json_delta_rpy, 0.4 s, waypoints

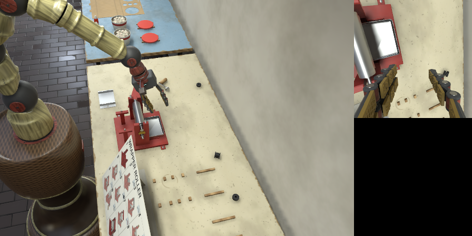R 574 -58 245, 36 -7 -93, 92 -13 37, 60. Base. Camera 383 -959 1176, 20 64 -74, 97 -26 4

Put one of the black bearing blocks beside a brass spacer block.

{"arm": {"position": {"x": 110.2, "y": -84.3, "z": 10.7}, "rotation": {"roll": 3.8, "pitch": -4.2, "yaw": -8.6}, "grip": 0.32}, "base": {"forward": 0.1, "left": 0.0, "turn_left": 0.0}}
